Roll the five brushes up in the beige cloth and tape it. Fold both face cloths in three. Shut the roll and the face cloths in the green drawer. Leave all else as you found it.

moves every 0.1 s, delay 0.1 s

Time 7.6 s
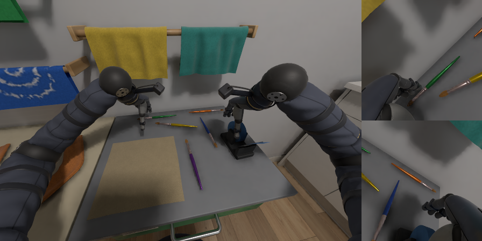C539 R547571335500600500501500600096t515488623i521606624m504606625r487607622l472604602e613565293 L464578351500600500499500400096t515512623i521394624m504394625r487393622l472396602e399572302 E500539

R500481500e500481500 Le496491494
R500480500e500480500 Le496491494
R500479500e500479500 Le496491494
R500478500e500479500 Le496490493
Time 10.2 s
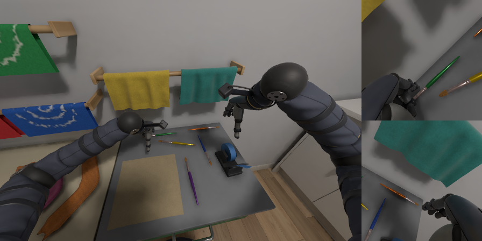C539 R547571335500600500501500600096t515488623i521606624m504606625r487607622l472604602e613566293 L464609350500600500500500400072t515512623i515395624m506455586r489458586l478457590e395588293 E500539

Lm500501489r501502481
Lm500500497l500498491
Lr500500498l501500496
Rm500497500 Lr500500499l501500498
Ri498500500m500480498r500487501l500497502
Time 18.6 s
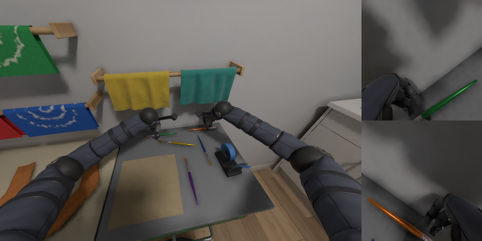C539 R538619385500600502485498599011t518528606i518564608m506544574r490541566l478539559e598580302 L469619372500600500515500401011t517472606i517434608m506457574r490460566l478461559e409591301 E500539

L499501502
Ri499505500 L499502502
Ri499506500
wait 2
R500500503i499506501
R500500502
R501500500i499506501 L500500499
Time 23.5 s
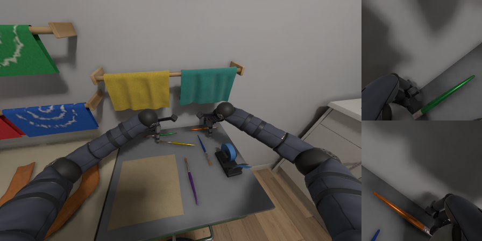C539 R540619380500600500485500599045t515506625i515587627m506544574r490541565l479540559e600580299 L469619369500600500515500401042t515496625i515420625m506457574r490460566l478461559e408591300 E500539

Rt500498499i500503499m500500501r500500501 Lt500494499i500505500
Rt500508500i500491500m500500499r500500499 Lt500491499i500503500
Rt501520499i501478499m500500497r500500497l500500497 Lt500489500
Rt500499500i500502500m500501500r499500500l500500501 Lt500494500i500501500
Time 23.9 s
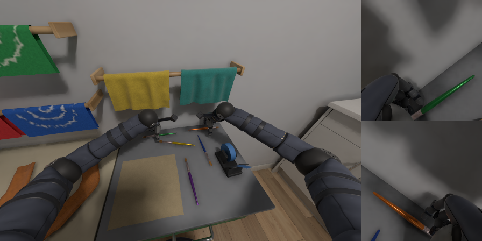C539 R539619380500600500485500599035t515512625i515580626m506543573r490541565l479540558e600580299 L469619369500600500515500401030t515487624i515426625m506457574r490460566l478461559e408591300 E500539

Rm500500501r500500502 Lt500493499i501510498m500500499r500500499l501500499
Rr500500502l500500502 Lt500497500i500501500m500500501r500500501l501500500
Lt500498500i500502500m500500501r500500501
Lt500498501i499495501l500500501
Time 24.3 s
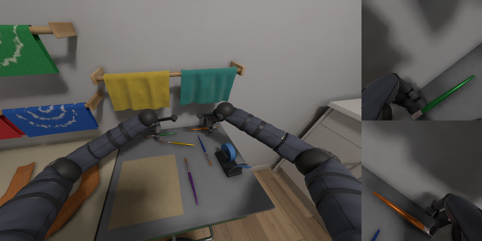C539 R539619380500600500485500599047t515504625i515589626m506543574r490540566l479539560e600580299 L469619369500600500515500401023t515481624i516430625m506457574r490460566l479461559e408591300 E500539

Lt500498500
R500500500 L500501501
R500501501
R499502501 L500501501
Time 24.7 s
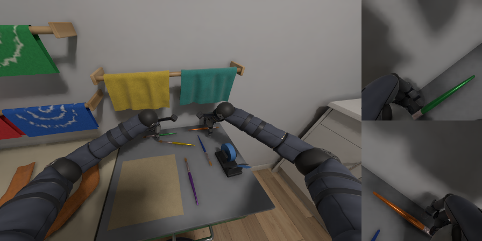C539 R539619380500600500485500599048t515504625i515590626m506543574r490540566l479539560e600580299 L469619369500600500515500401022t515479624i515427626m506457575r490460567l479461560e408591300 E500539

L500501501
R500501500 L500502501
R500501500
R500502500 L500501500
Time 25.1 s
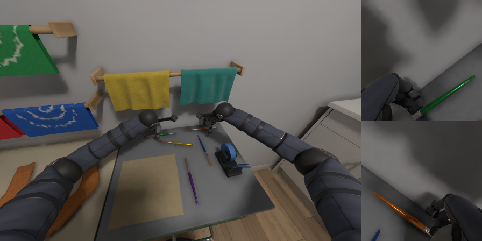C539 R539620381500600500485500599048t515504625i515590626m506543574r490540566l479539560e600580299 L469620369500600500515500401022t515479624i515427626m506457575r490460567l479461560e408591300 E500539

R500502501 L500501501
L500502501
R500501500
L500501500
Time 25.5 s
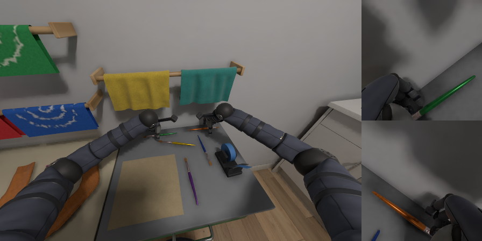C539 R539621381500600500485500599048t515504625i515590626m506543574r490540566l479539560e600581299 L469621370500600500515500401022t515479624i515427626m506457575r490460567l479461560e408592300 E500539

hold
R500500500
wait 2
R500501501 L499500502
L499501504
R499502502 L499502505e499497502
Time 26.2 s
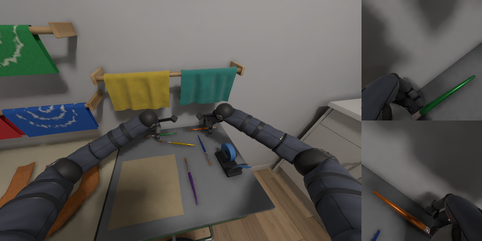C539 R539621381500600500485500599048t515504625i515590626m506543574r490540566l479539560e600581300 L469621370500600500515500401022t515479624i515427626m506457575r490460567l479461560e409592300 E500539

R499503503 L499503506
R499504502 L499504505
R500504501 L500505502
R500505500 L500505500
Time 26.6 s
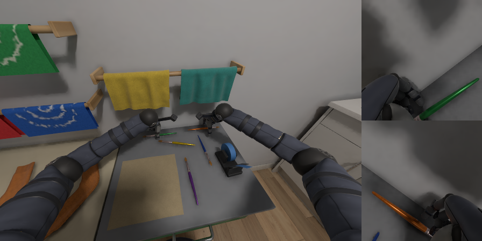C539 R539622382500600500485500599048t515504625i515590626m506543574r490540566l479539560e599581300 L469622372500600500515500401022t515479624i515427626m506457575r490460567l479461560e409591300 E500539

R500505500 L500505500
R500504500 L500504500
R500503500 L500503500
hold
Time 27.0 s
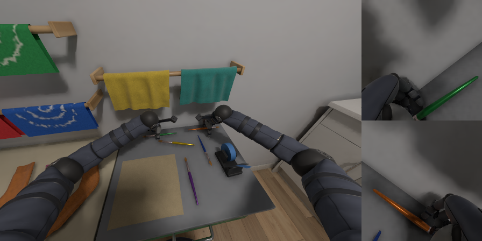C539 R539624382500600500485500599048t515504625i515590626m506543574r490540566l479539560e599582300 L469624372500600500515500401022t515479624i515427626m506457575r490460567l479461560e409592300 E500539

hold
hold
Rt500503500i500498500 Lt500496500i500505500
Ri500497500 Li500506500
Rt500504500 Lt499496500i500506500
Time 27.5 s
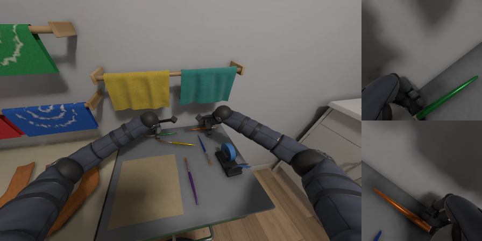C539 R539624382500600500485500599046t515505625i515589626m506543574r490540566l479539560e599582300 L469624373500600500515500401020t516477624i515428626m506457575r490460567l479461560e409592300 E500539

Rt500504500i500497500 Lt499496500i500506500
Ri500497500 Li500507500
Rt500503500i500497500 Lt500496500i500507499
Rt500503500i500496500 Lt500496500i501508499
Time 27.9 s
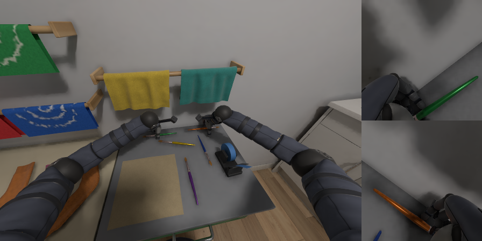C539 R539624382500600500485500599042t515508625i515586626m506543574r490540566l479539560e599582300 L469624373500600500515500401012t515473624i515435626m506457575r490460567l479461560e409592300 E500539

Rt500503500 Lt500496500i501506500
Rt500503500i500496500 Lt500496500
Rt500503500i500496500 Lt500496500i500505500
Rt500503500i500496500 Lt500496500i501507500
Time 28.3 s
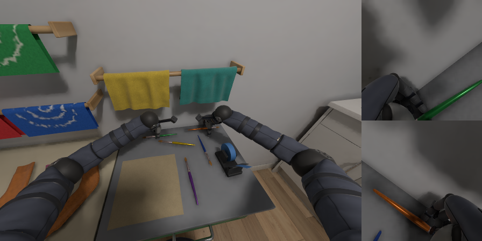C539 R539624382500600500485500599037t515511625i515583626m506543574r490540566l479539560e599582300 L469624373500600500515500401004t515468624i516441626m506457575r490460567l479461560e409592300 E500539

Rt500503500i500496500 Lt500496500
Rt500503500i500495500 Lt500497499i501505498m500500499r500500499
Rt500504500i500495500 Lt501493498i502509496m500500497r500500498l500500498
Rt500504500i500495500 Lt501489496i502512494r500500497l501500497
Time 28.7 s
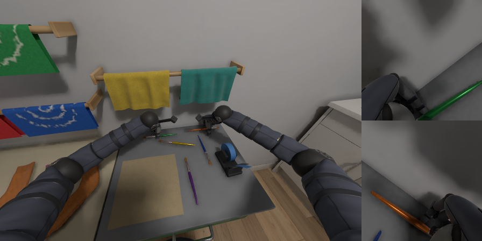C539 R539624382500600500485500599032t515514625i515579626m506543574r490540566l479539560e599582300 L469624373500600500515500401001t515467625i516444626m506457574r490460566l479461560e409592300 E500539

Rt500504500i500494500 Lm500500497r500500497
Rt500504500i500494500 Lt501488496i501512496m500500497r500500497l501499497
Rt500504500i500494500 Lm500500497r500500497
Rt500505500i500493500 Lm500500497r500500497l500500498
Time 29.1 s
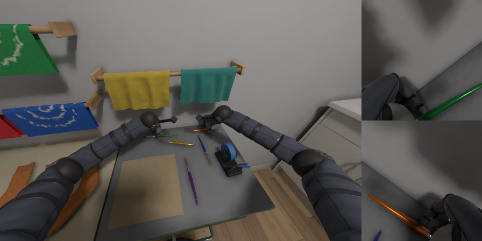C539 R539624382500600500485500599025t515519625i515574626m506543574r490540566l479539560e599582300 L469624373500600500515500401001t515466624i516445625m506456570r490460562l479460556e409592300 E500539

Rt500505500i500493500 Lt502488497i502512496m500500497r500500497l500500498
Rt500505500i501492500
Rt500505500i501492500 Lm500500497r500499497l500499498
Rt500505499i501492499
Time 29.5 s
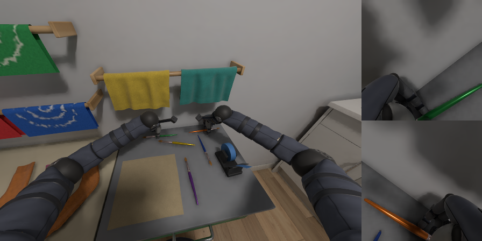C539 R539624382500600501485499599016t515525625i515567626m506543574r490540566l479539560e599582300 L469624373500600500515500401001t515466624i516445626m506456567r490460559l479460554e409592300 E500539

Rt500505500i501491499 Lm500500497l500499498
Rt500505500i501492500 Lm500499498r499499499
Ri500494500
Rt500505500i501493500
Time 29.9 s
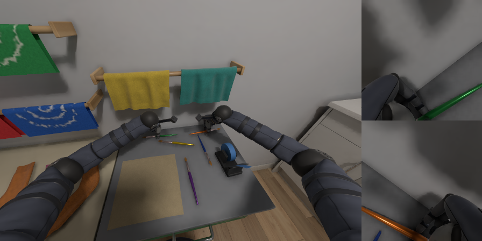C539 R539624382500600501485499599005t515531625i516558626m506543574r490540566l479539560e599582300 L469624373500600500515500401001t515466624i516445626m506456564r490459557l478459551e409592300 E500539

Rt500505500i501493499 Lm500499499r500499499l500499499
Rt500502499i501495498
Rt500506498i501491497m500500499r500500499l500500499
Rt501511496i502488495m500500497r500500497l500500497
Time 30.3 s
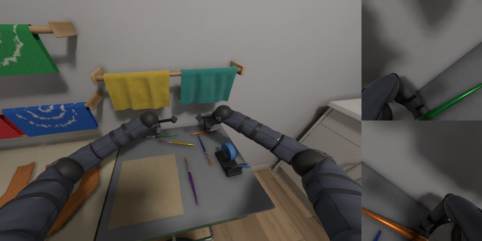C539 R539624382500600500485500599003t515532625i516555626m506543574r490540566l479539560e599582300 L469624373500600500515500401001t515466624i516445626m506454563r490458556l478458551e409592300 E500539

Rt501513496i502488495l501500497
Rt501513496i502487495m500500497r500500497
Rm500500497r500500497l501501498
Rm500500497l500500498
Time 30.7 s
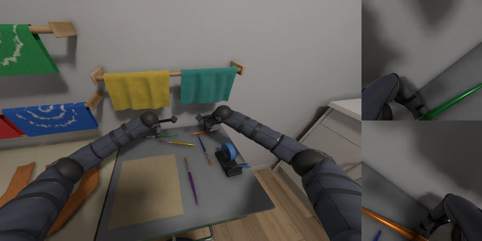C539 R539624382500600500485500599001t515533624i516555626m506543570r490540563l479540557e599582300 L469624373500600500515500401001t515466624i516445626m506454563r490458556l478458551e409592300 E500539

Rm500500497r500500497l500500498
Rm500500497r500500497l500500498
hold
Rm500500497r500501497l500501498
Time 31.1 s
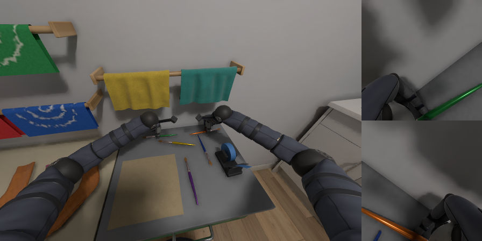C539 R539624382500600500485500599002t515533624i516555626m506543566r490540559l479540554e599582300 L469624373500600500515500401001t515466624i516445626m506454563r490458556l478458551e409592300 E500539

hold
hold
R500500500m500501498r499501499l500501499 L500500500
R500498500 L500498500
R500496500 L500496500
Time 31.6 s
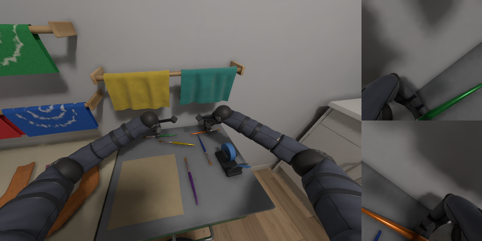C539 R539624382500600500485500599002t515533624i516555626m506544563r490542557l478542552e599582300 L469624372500600500515500401001t515466624i516445626m506454563r490458556l478458551e409592300 E500539

R500493500r500502499l500500499 L500493500
R500492499 L500492499
R499492499 L500492498
R498492497 L499492496
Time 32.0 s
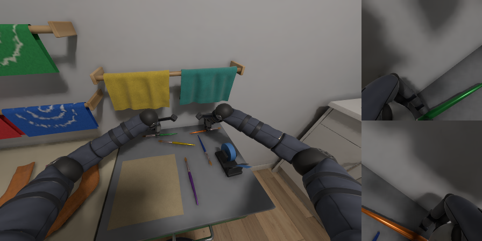C539 R539621382500600500485500599002t515533624i516555626m506545563r490543556l478542551e599581300 L469621372500600500515500401001t515466624i516445626m506454563r490458556l478458551e409591300 E500539

R497491494 L499491494
R495490491e501500499 L500491490
R493490489e501502498 L500491487
R493491488 L500491486
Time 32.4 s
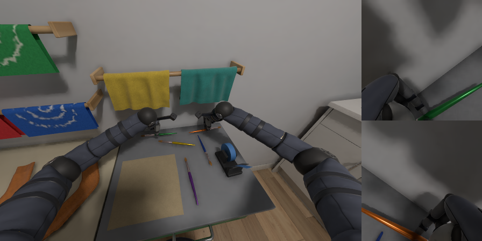C539 R537617378500600500485500599002t515533624i516555626m506545563r490544556l478542551e600581300 L469617368500600500515500401001t515466624i516445626m506454563r490458556l478458551e407590300 E500539

R494492489 L499491487
R495493492 L500493490t503488496i502511496r500499500
R497495494 L500496494
R498498497 L500498497
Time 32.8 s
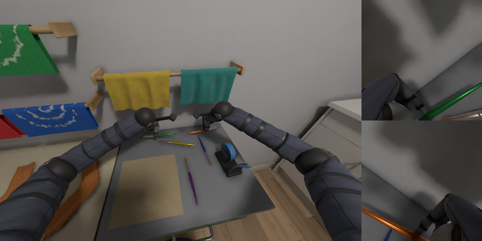C539 R535614375500600500485500599002t515533624i516555626m506545563r490544556l478542551e600580299 L468614364500600500515500401001t516466624i516445626m506454563r490457556l478458551e405590299 E500539

hold
R500500500
hold
B499500501
B492500505
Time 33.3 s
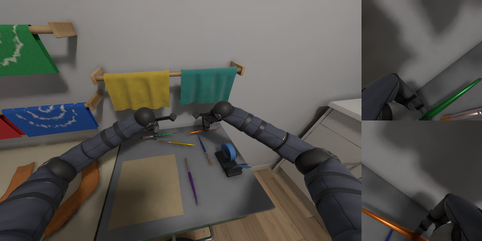C539 R535614374500600500485500599002t515533624i516555626m506545563r490544556l478542551e600580299 L468614364500600500515500401001t516466624i516445626m506454563r490457556l478458551e405589299 E500539

B478500514
B463499524
R498496495 B452499531
L498496494 B446498534
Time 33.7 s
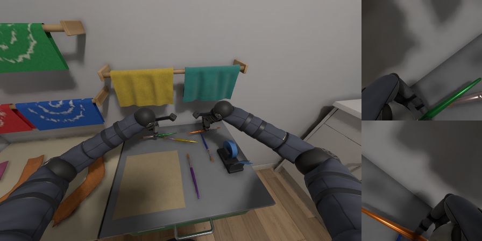C539 R534615374500600500485500599002t515533624i516555626m506545563r490544556l478542551e599580296 L468615363500600499515499401001t516466624i516445626m506454563r490457556l478458551e404589293 E500539

B444498535
Rt502513497 B449498532
B459499524
B472500516
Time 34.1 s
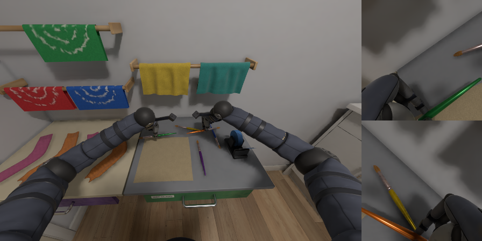C539 R534614375501600500485500599002t515533625i516555626m506545563r490544556l478542551e600580299 L468614364500600500515500401001t516466624i516445626m506454563r490457556l478458551e405589297 E500539

R502501502 L502502502t500488496i502512495 B487500507
R502502502 L502502503
hold
hold
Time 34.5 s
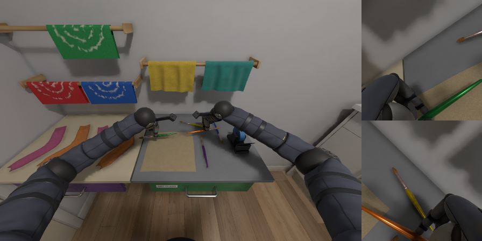C539 R535614374500600500485500599002t516533625i516555626m506545563r490544556l478542551e600580299 L468614363500600500515500401001t515466624i516444626m506454563r490457556l478458551e405589299 E500539

hold
hold
hold
hold
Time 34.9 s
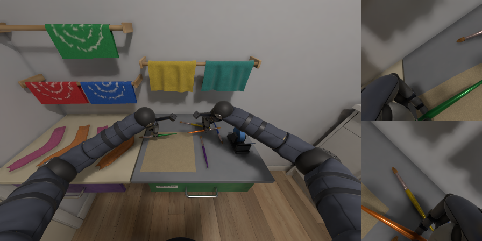C539 R535614374500600500485500599002t516533625i516555626m506545563r490544556l478542551e600580300 L468614364500600500515500401001t515466624i516444626m506454563r490457556l478458551e405589299 E500539

L502501497
L504501493500501500500
L508502489500502500500
L511503485500503500500
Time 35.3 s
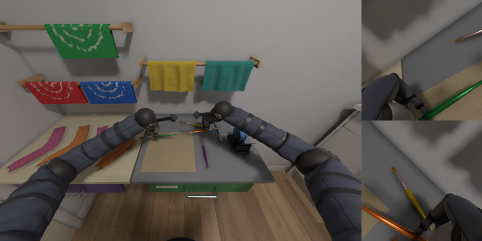C539 R535614374500600500485500599002t516533625i516555626m506545563r490544556l478542551e600580300 L470615362500600500514500401001t515466624i516444626m506454563r490457556l478458551e406590299 E500539

L514504481500504500500
L515504479500504500500
L515505479500504500500
L515505479500504500500
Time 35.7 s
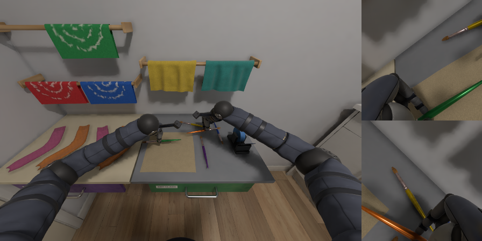C539 R535614374500600500485500599002t516533625i516555626m506545563r490544556l478542551e600580299 L476616353500600500508500400001t515466624i516444626m506454563r490457556l478458551e407593298 E500539

L514506480499503500500
L513506482499503500500
L511507484500503500500
L509507487500502500500
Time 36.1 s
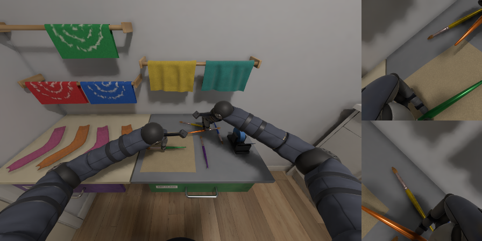C539 R535614374500600500485500599002t516533625i516555626m506545563r490544556l478542551e600580299 L482619345500600500503500400001t515466624i516444626m506454563r490457556l478458551e409596297 E500539

L506508491500502500500
L504508494
L501507497
L500505499
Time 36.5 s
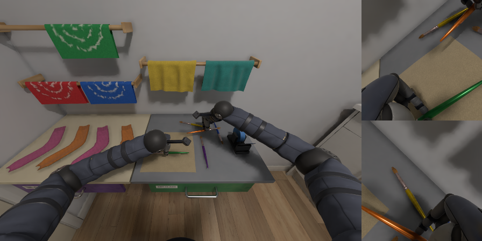C539 R535614374500600500485500599002t516533625i516555626m506545563r490544556l478542551e600580299 L484622341500600500501500400001t515466624i516444626m506454563r490457556l478458551e409598296 E500539

L500503500
L500502500
Le498497501
hold
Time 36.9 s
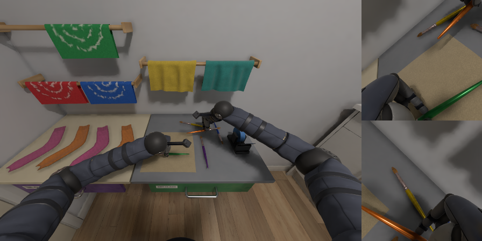C539 R535614374500600500485500599002t516533625i516555626m506545563r490544556l478542551e600580299 L484624341500600500501500400001t515466624i516444626m506454563r490457556l478458551e409598296 E500539

hold
hold
Lt501494498i501506498
Rt501513496i502488496 Lt500501500i500501500
Lt500501500i500499500
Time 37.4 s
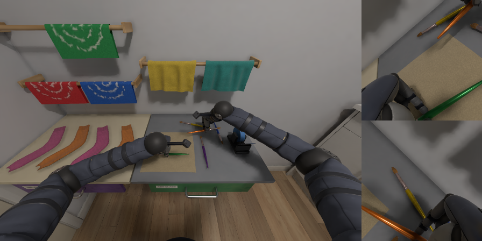C539 R535614374500600500485500599002t516533625i516555626m506545563r490544556l478542551e600580299 L484624341500600500501500400002t515466624i516444626m506454563r490457556l478458551e409598296 E500539

Lt500502500i500497500
Lt500503500i499496500
Lt500503500
Lt500501500i499496500m500500503r500502503l500501501
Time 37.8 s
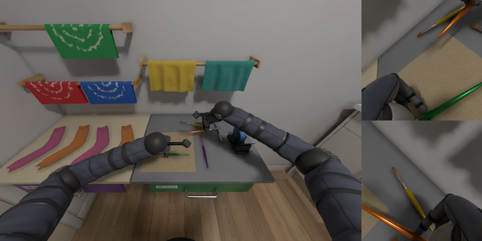C539 R535614374500600500485500599002t516533625i516555626m506545563r490544556l478542551e600580299 L484624341500600500501500400007t515470624i516440626m507454563r490457556l478458551e409598296 E500539

Lt500499500m500502506r500502506l501502505
Lm500502508r500500505l500502504
Lm500500504r500500503l501502506
Lm500499504r500500502
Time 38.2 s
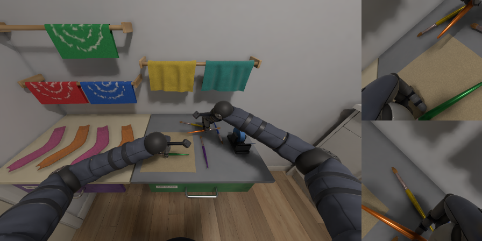C539 R535614374500600500485500599002t516533625i516555626m506545563r490544556l478542551e600580299 L484624341500600500501500400007t515469624i515437626m507456570r490458562l478460556e409598296 E500539

Lm500500502r500500502l501500504
Lm500500502r500500502l500500502
Lm500500502r500500502
hold
L500499500r500501501
L500497500m499501501r500501501
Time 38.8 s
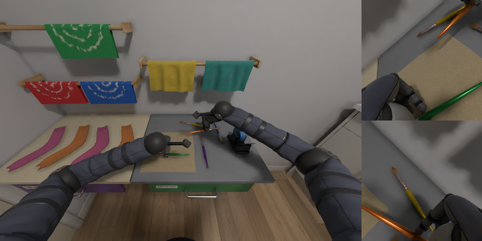C539 R535614374500600500485500599002t516533625i516555626m506545563r490544556l478542551e600580299 L484624341500600500501500400007t515469624i515437626m507456573r490459565l479461559e409598296 E500539

L500494500r500501501
L500491499
L499489499
R498500498 L496488499
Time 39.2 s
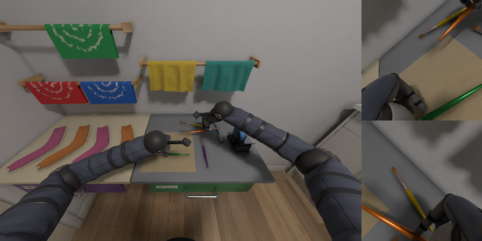C539 R535614374500600500485500599002t516533625i516555626m506545563r490544556l478542551e600580299 L484621341500600500501500400007t515469624i515437626m506457574r490460566l479461559e409596297 E500539

R495500496500501500500 L489488499
R492500494 L482488498
R490500492500502500500 L475488497500501500500
R488500490500502500500 L471489496
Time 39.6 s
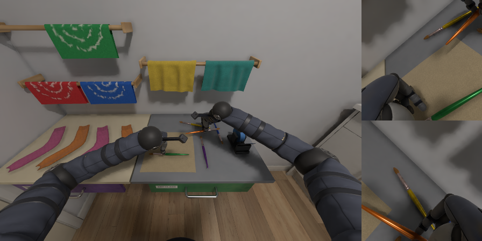C539 R532614372500600500486500599002t516533625i516555626m506545563r490544556l478542551e599580300 L478616341500600500501500400007t515469624i515437626m506457574r490460566l479461559e403594295 E500539

R487501490500502500500 L469489496
R486501490500502500500 L468489496500501500500
R485501489499502500500 L468491496
R483501488499502500500 L468494496e471487479
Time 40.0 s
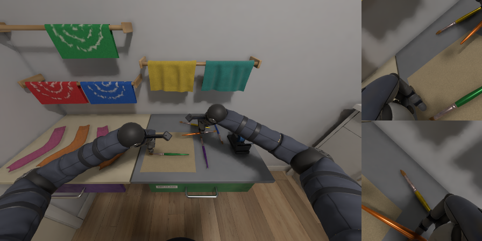C539 R527615368500600500490500599002t516533625i516555626m506545563r490544556l478542551e596581301 L464611339500600500499500400007t515469624i515437626m506457574r490460566l479461559e391590288 E500539

R481501488500503500500 L467496495
R480501488500503500500 L467497495
R478501487500503500500 L467499494
R478502487500503500500 L467499494
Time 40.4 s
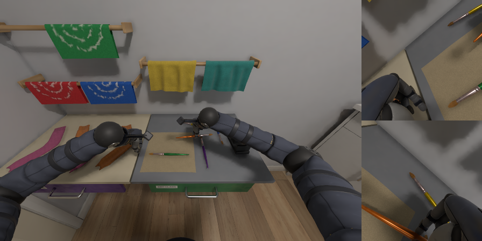C539 R518615363500600500494500600002t516533625i516555626m506545563r490544556l478542551e591583304 L450609337500600500499500400007t515469624i515437626m506457574r490460566l479461559e379585276 E500539

R479502487500503500500 L468499494
R480501488500502500500 L470499495
R484501490500502500500 L475499496
R489501493 L482499497
